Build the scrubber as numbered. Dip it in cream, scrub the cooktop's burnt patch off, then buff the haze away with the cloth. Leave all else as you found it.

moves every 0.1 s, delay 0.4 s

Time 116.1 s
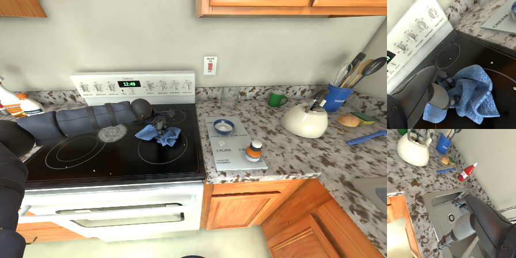C539 R644565270500600500575500566096t515488623i521606624m504606625r487607622l472604602e627560186 L461607375501600501491501400013t514474625i524442626m507449626r490460566l478461559e394551301 E504539

R500500499 L489448501t504465484r500500497e496478493
L475450502500499500500m498518490l500500498e491479488
L456464506500497500500t505464484i495516493r500500497l500500498e483489482
L438480509500495500500m497519489l500499498e478498478
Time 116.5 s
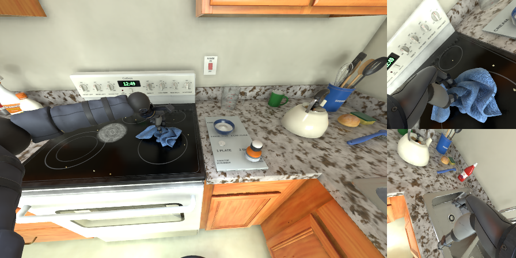C539 R644565269500600500575500566096t515488623i521606624m504606625r487607622l472604602e628560185 L461598374500600500491500400004t515468624i525448624m507449625r490460563l479461557e394549300 E504539

L428493510499494500500r500499497l500499498
L426498509499495500500t505463483m498520489l500499498
L427501509500495500500i493515493
L427501509501495500500t505462483m497520488r500499499l500499499e485505482
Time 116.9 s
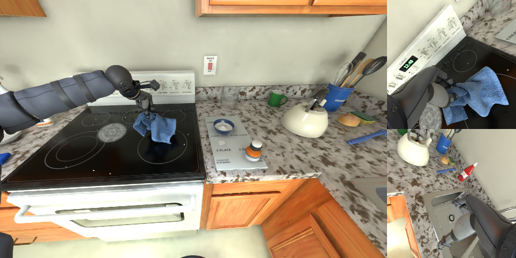C539 R644564269499600500575500566096t515488623i521606624m504606625r487607622l472604602e627560186 L446580376500600500494500400004t515468624i526449625m506450626r490460560l479461554e389541296 E504539

L432506509500495501500i494517493
L440513508500495501500i498518492r500499499
L459527505500496500500r500499499
L478540503t506461482
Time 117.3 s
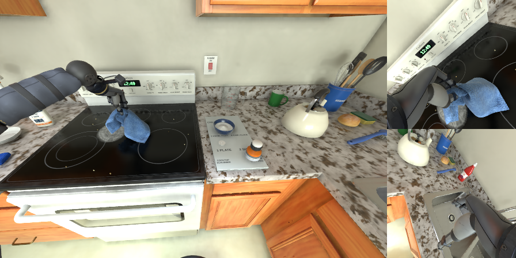C539 R644564269500600500575500566096t515488623i521606624m504606625r487607622l472604602e628559186 L414579380501600500503500400003t514468624i522449625m506450626r490459557l478459552e380544286 E504539

L492544501r499499499
L498542500
L501533500e499506498
L501523500
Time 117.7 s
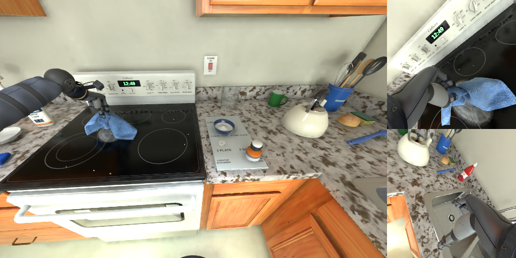C539 R644564269500600500575500566096t515488623i521606624m504606625r487607622l472604602e628560185 L392588383501600500509499400003t513468625i523450625m506450627r490458556l478459551e377548281 E504539

L501517500
L500517499
L500514499
hold
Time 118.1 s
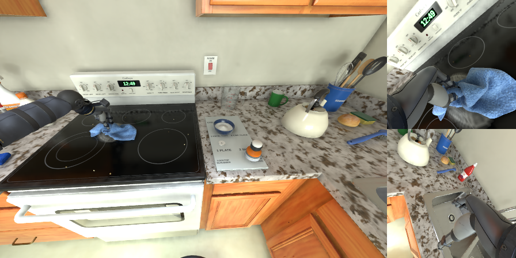C539 R644564269500600500575500566096t515488623i521606624m504606625r487607622l472604602e628560185 L391604383500600500509500400003t513468625i523450625m506450627r489457556l478459551e376553280 E504539

hold
L477511514
L457509522
L459509499
